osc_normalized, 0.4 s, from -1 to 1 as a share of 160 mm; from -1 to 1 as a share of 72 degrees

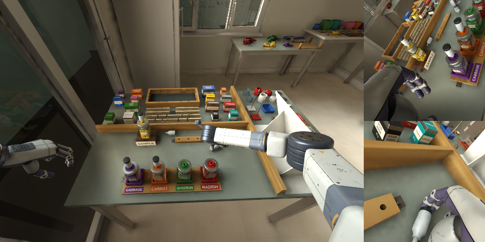R 588 -218 17, 1 -1 -100, 54 -84 1, 61, tips 15 9 125, 23 85 125, 6 84 125, -10 40 63, -21 39 57. L 359 379 261, 0 0 -100, -77 64 0, 36, tips 15 -21 124, 24 -72 125, 7 -73 125, -10 -40 66, -21 -39 59. Base. Camera 130 -3 699, 70 -3 -72, -4 -100 0

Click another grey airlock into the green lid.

[-0.019, -0.012, 0.049, -0.004, -0.010, 0.028, 0.04, -0.003, -0.001, -0.006, 0.000, 0.000, 0.000, 0.000, -0.006, -0.001, 0.001, -0.001, -0.017, -0.003, 0.002, -0.013, 0.023, -0.046, 0.006, -0.010, 0.007, 0.003, 0.05, 0.001, 0.028, 0.000, 0.000, -0.032, 0.000, 0.000, -0.031, 0.000, 0.000, 0.000, 0.000, 0.000, 0.000, 0.000, 0.000, 0.000, 0.000]
